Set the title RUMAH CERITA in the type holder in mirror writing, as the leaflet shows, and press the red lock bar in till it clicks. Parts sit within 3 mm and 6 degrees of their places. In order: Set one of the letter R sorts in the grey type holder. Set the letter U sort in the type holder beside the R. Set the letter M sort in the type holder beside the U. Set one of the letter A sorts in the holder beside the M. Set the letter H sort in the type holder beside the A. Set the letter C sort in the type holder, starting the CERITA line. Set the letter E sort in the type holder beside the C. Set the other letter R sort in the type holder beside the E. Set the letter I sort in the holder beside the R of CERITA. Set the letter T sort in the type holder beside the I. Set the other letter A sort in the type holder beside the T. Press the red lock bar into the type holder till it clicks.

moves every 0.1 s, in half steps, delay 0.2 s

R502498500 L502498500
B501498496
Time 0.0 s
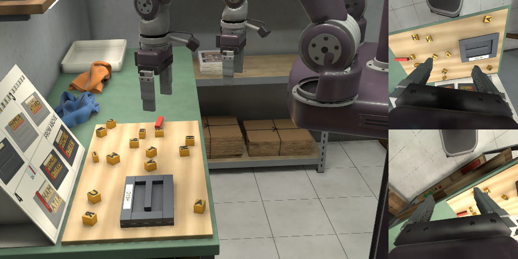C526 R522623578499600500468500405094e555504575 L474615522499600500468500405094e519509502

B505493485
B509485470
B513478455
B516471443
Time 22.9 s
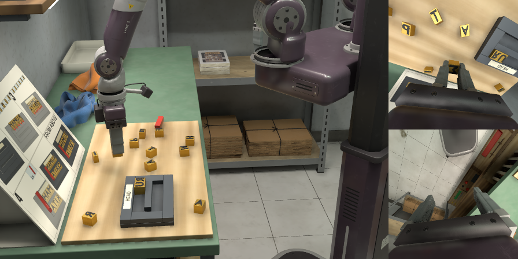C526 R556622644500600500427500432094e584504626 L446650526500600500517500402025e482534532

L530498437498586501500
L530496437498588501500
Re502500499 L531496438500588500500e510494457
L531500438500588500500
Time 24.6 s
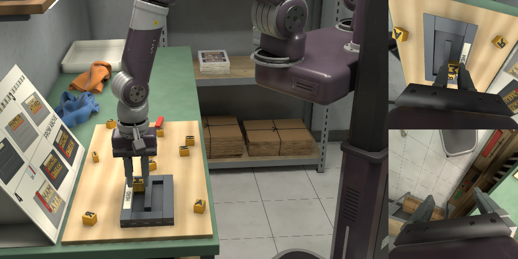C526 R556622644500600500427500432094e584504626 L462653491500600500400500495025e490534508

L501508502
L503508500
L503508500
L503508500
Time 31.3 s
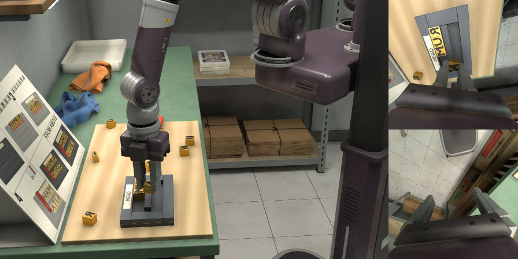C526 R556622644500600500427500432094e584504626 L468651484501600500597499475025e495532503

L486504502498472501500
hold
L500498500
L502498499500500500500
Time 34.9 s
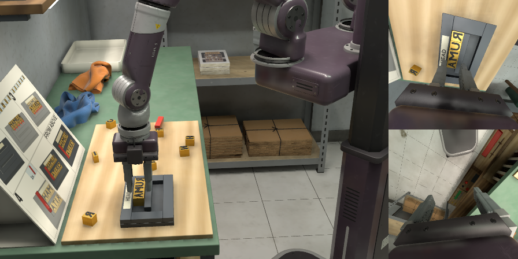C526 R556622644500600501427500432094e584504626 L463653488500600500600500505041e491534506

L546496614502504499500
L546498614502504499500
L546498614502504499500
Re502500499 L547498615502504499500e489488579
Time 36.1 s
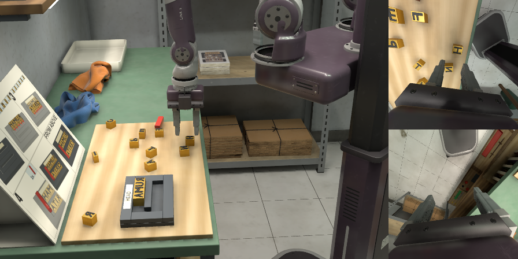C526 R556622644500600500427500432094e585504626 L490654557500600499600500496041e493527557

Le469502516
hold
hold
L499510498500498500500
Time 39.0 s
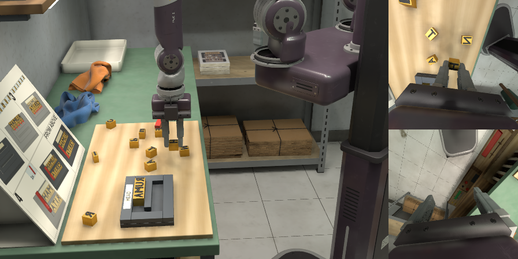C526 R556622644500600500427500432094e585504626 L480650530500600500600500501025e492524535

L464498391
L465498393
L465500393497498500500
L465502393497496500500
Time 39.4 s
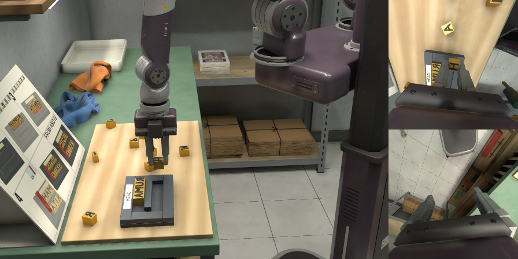C526 R556622644500600500427500432094e585504626 L472651507500600501600500503025e491526518

L469506403
L473510417498498501500
L480508440
L489504462
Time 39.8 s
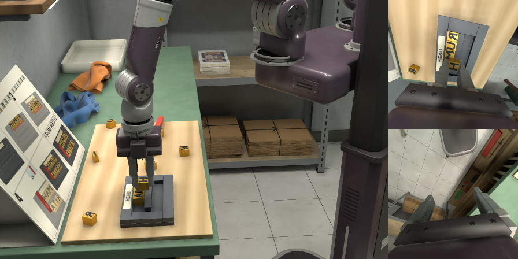C526 R556622644500600500427500432094e585504626 L464652486500600500600500505025e492532506

L496502483
hold
hold
hold
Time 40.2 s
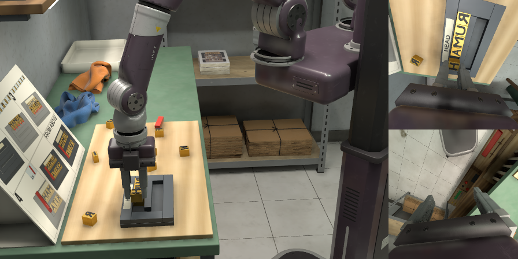C526 R556622644500600500427500432094e585504626 L462653479500600500600500505025e492536501

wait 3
L501498502
hold
hold
L501496502
hold
L503498500
L504502502
L504506502
L504508502
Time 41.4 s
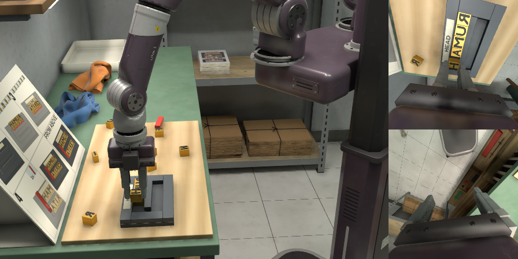C526 R556622644500600500427500432094e585504626 L462653479500600499600500505025e492536501

L503508500
L501508502
L501508502
L503508500
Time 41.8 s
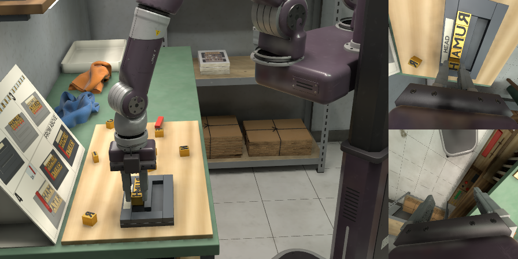C526 R556622644500600500427500432094e585504626 L462655479500600499600500505025e491538501

L503506500
L501506502
L501508504
L500508506
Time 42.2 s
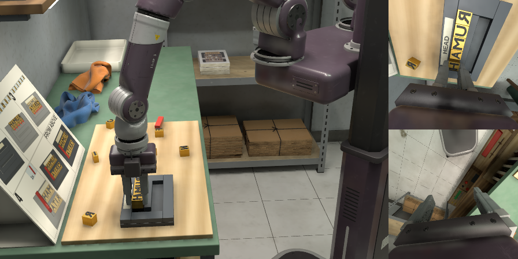C526 R556622644500600500427500432094e585504626 L462657479500600500600500505025e491540500

L500504506
L500502503
L500502503
L500504503501500502510
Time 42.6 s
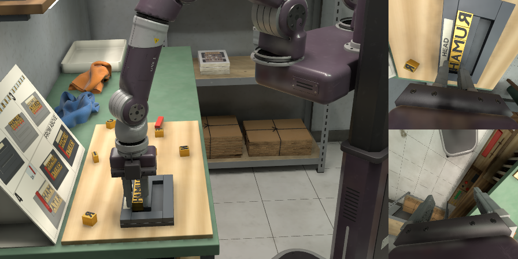C526 R556622644500600500427500432094e585504626 L462659480500600499600500505025e490541500

L500502503500500500506
hold
hold
hold
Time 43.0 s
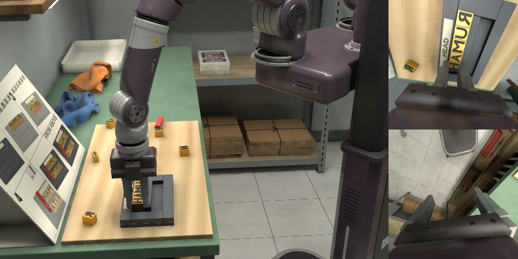C526 R556622644499600500427500432094e585504626 L462660480500600499600500505025e490542500

hold
hold
hold
hold
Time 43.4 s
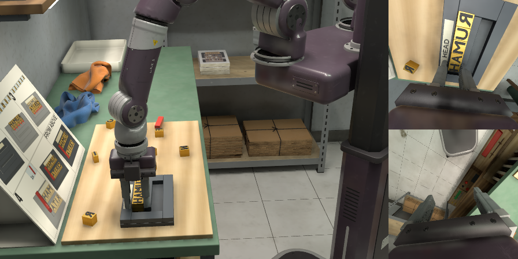C526 R556622644500600500427500432094e585504626 L462660480500600499600500505031e489542500

hold
L503498500
L504498499
hold
hold
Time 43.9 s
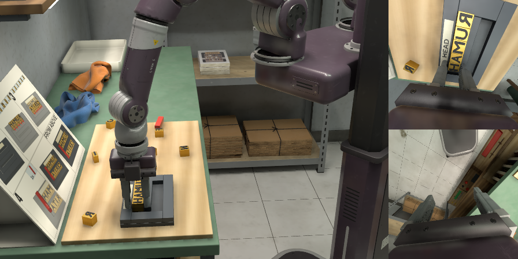C526 R556622644500600500427500432094e585504626 L462660480500600499600500505031e489542500

hold
L501480502
L501464504
L497462515501508502500
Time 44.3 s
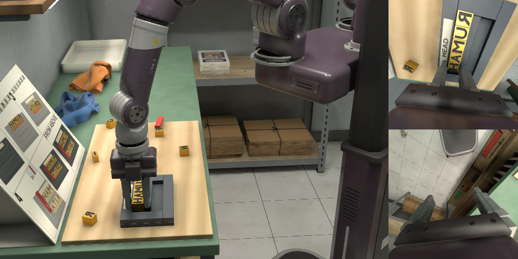C526 R556622644500600500427500432094e585504626 L463660480500600499600500505031e490542500

L492470533501518502510
L483478565500536500500
L476484595500552500500
L471490610500560500500
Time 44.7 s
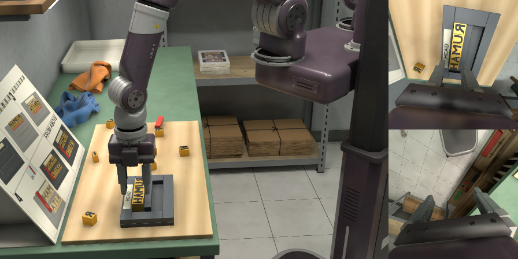C526 R556622644500600501427500432094e585504626 L461653485499600500600501495041e491536503

L469496614502564499500
L469498614503564500500
L469498614503564500500
L469498617503566500500
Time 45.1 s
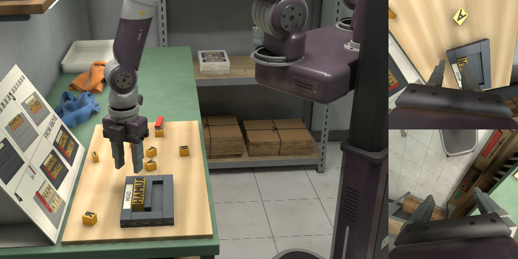C526 R556622644500600500427500432094e585504626 L454651508500600499588500453041e486532518

L469500617503566500500
L468500615503564500500
L469498614501564502500
L469498614501564502500
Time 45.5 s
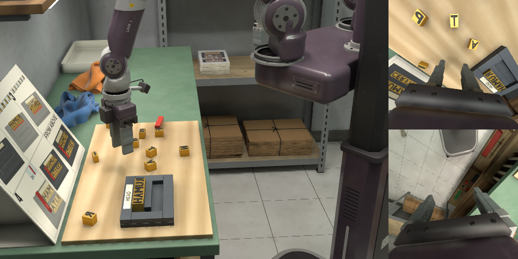C526 R556622644500600501427500432094e585504626 L447652533500600500556500417041e481533534

L469498614503564500500
L468498615503564500500
L469500617503564500500
L468502615503564500500
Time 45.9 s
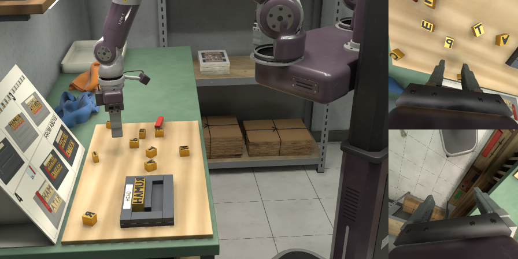C526 R556622644500600501427500432094e585504626 L440651558500600500512500401041e479536550

L469506614503564500500
L473512603501558502500
L477516589501550502500
L483514563503536500500
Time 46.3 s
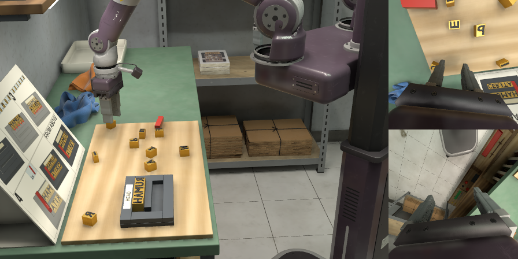C526 R556622644500600501427500432094e585504626 L434653582501600500466500406041e478543565

L489510539503522500500
L497504518501510502500
hold
hold
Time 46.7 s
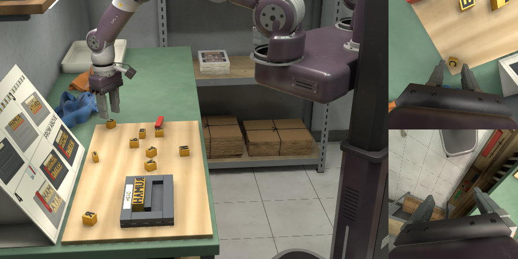C526 R556622644500600500427500432094e585504626 L430656594501600500445501416041e477551573

hold
L502512499500502500500
L502524499500506500500
L502526499
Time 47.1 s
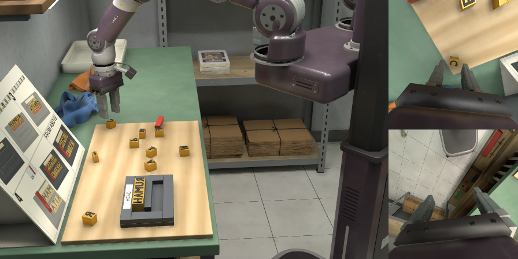C526 R556622644500600500427500432094e585504626 L430656594500600500444500417041e477552573

L502524499500502500490
L503516500
L503508500
L503502500
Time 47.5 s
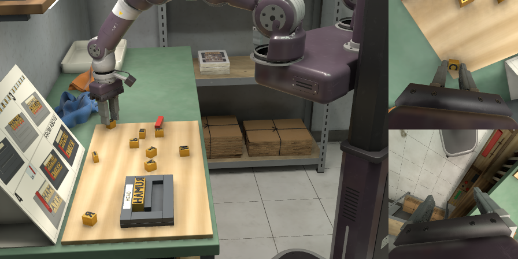C526 R556622644500600500427500432094e585504626 L430662594501600500442500418031e476557573

hold
hold
L502496499501500502480
hold
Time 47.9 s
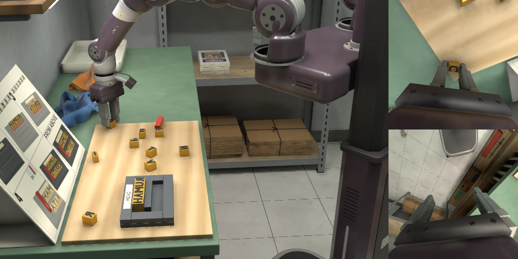C526 R556622644500600500427500432094e585504626 L430663594501600500442500418031e476558574

hold
hold
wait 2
L503478500
L503456497500498500500
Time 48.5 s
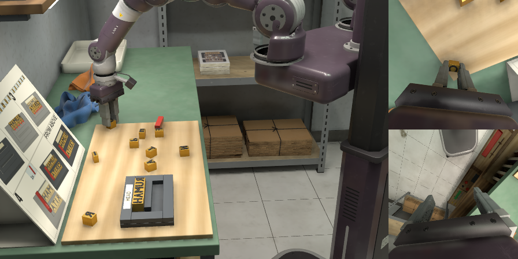C526 R556622644500600500427500432094e585504626 L430663594500600500442501418025e476558573

L509448487500488500500
L518452466500476500500
L533462434499454498500
L547474404499434498500
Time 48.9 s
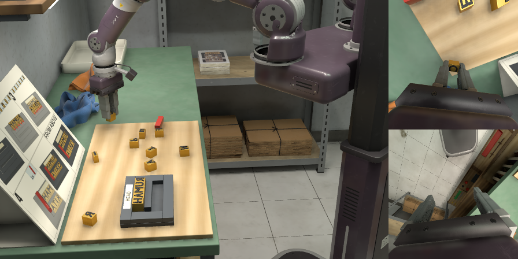C526 R556622644500600500427500432094e585504626 L431655592500600501447501415025e477551572

L553486388499422498500
L558492384499418498500
L558496384499416498500
L557498382497416500500
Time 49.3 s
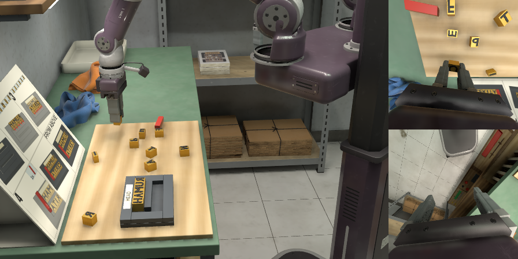C526 R556622644500600500427500432094e585504626 L440650572500600501494501400025e480538562

L557498382497416497500
L558498384499416498500
L558498384497416500500
L558498384497416500500
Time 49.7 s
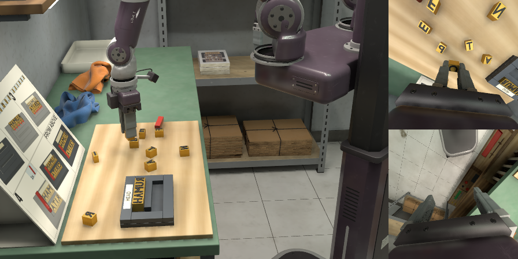C526 R556622644500600500427500432094e585504626 L451650547500600501553501415025e482531547

L558500384499418498500
L555502383499418498500
L552508395497424497500
L543510410496436498500
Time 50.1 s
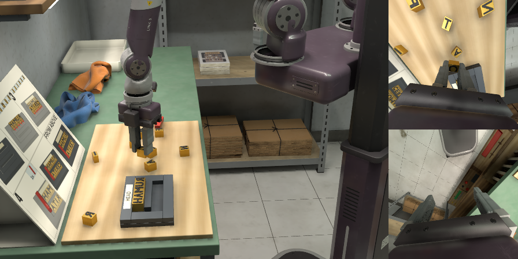C526 R556622644500600500427500432094e585504626 L463651522499600501592501461025e487528529

L533508434497454500500
L521506460499472498500
L511502482499486498500
hold
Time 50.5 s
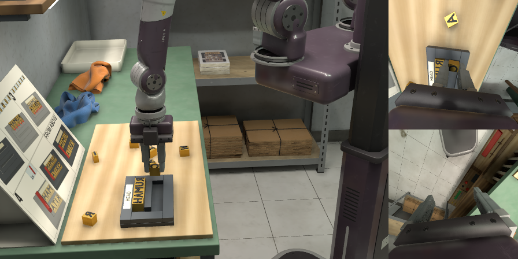C526 R556622644500600500427500432094e585504626 L471653505500600501600500502025e491529515

hold
hold
hold
L502500499
L503504500
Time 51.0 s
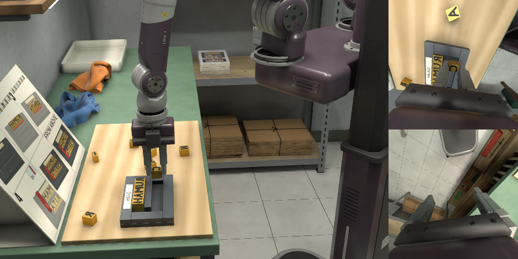C526 R556622644500600500427500432094e585504626 L472653503501600500600499506025e492530514

L503506500500502500500
L503508500
L503508500
L503508500
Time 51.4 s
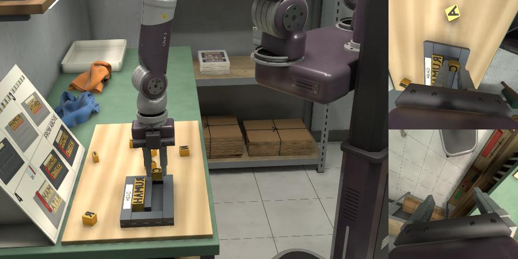C526 R556622644500600500427500432094e585504626 L472654503501600500600499505025e491531513

Re502500499 L503508500e489508494
L501510502
L501510502
L501508502
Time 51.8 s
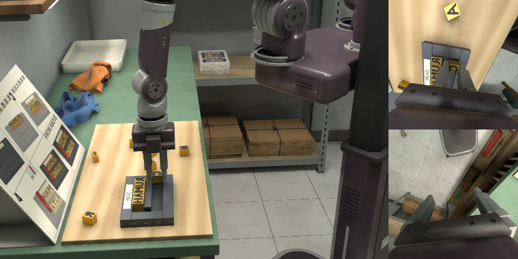C526 R556622644500600500427500432094e585504626 L472657503501600500600499505025e490533512

L503506503
L502504506
L501504504
L503502503
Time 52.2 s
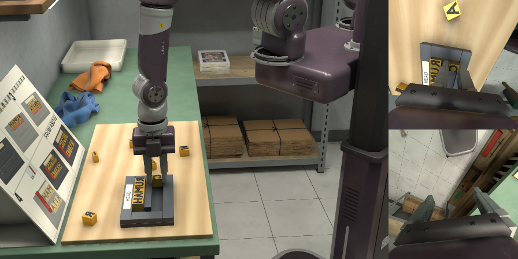C526 R556622644500600500427500432094e585504626 L472659503501600500600499505025e488534512

L503502503
L503502503501500502510
L503502503500500500507
L501500502500500500500
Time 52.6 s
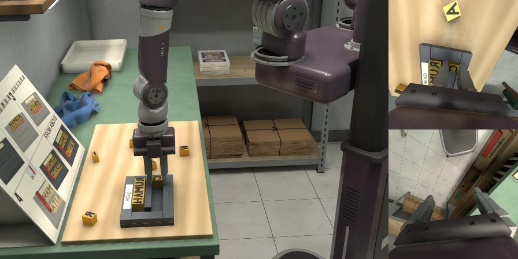C526 R556622644500600500427500432094e585504626 L472660504500600500600500505025e488535512

hold
hold
hold
L503480500
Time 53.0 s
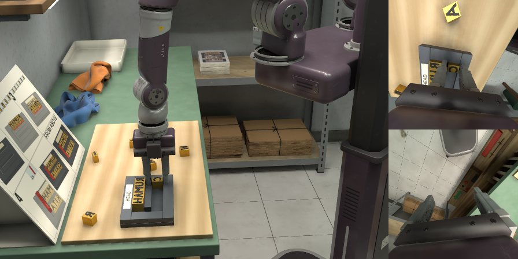C526 R556622644500600500427500432094e585504626 L472660504500600500600500505032e488536512

L503464503500502500500
L499462514500510500500
L496468532500520500509
L490476562500540500500
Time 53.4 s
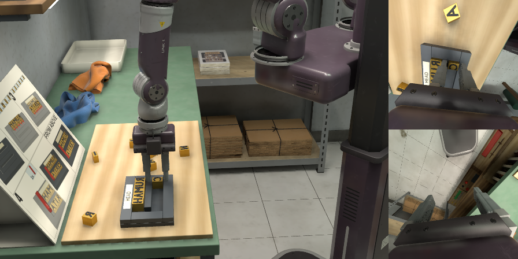C526 R556622644500600500427500432094e585504626 L472657504500600500600500504032e489532513

L485484587500556500500
L483492602500566500500
L481496606503570500500
L482498608503570500500
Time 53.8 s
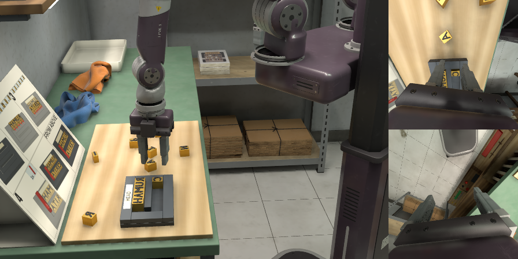C526 R556622644500600501427500432094e585504626 L469652516500600499597500477041e488528523

L482498608503570500500
L482498608503572500500
L482500608503572500500
L481502609503570500500
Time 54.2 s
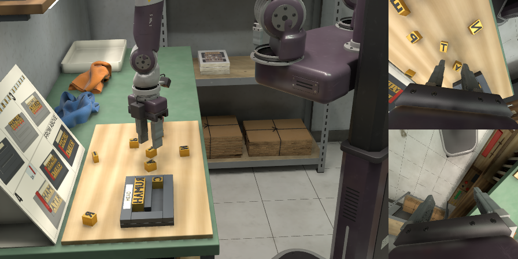C526 R556622644500600501427500432094e585504626 L465651539500600499573500432041e485527540

L481506606503568500500
L484512598502564499500
L487516583503556500500
L491516560503540500500
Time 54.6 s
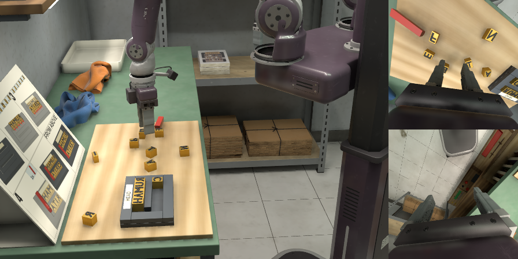C526 R556622644500600501427500432094e585504626 L461652562500600500529499404041e485530557

L495510536501524502500
L499504517
hold
hold
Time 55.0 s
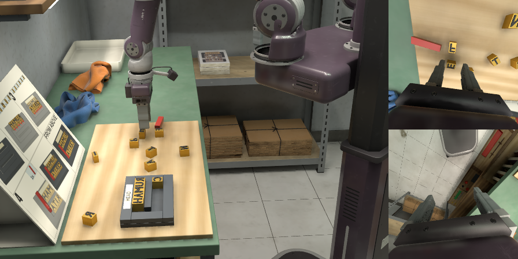C526 R556622644500600500427500432094e585504626 L458656576500600499499499400041e485534566

hold
L499510498500502500500
L497522500
L499528498500502500500
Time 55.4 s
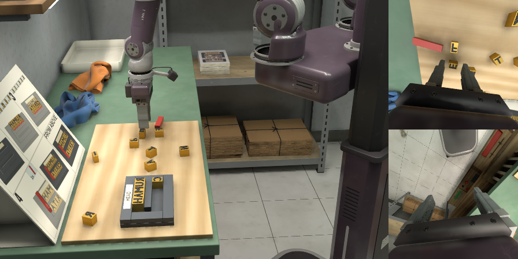C526 R556622644500600500427500432094e585504626 L458656576500600500498500400041e485535566

L500524500501500502491
L502516499501500502500
L503508500
L503502500500500500500
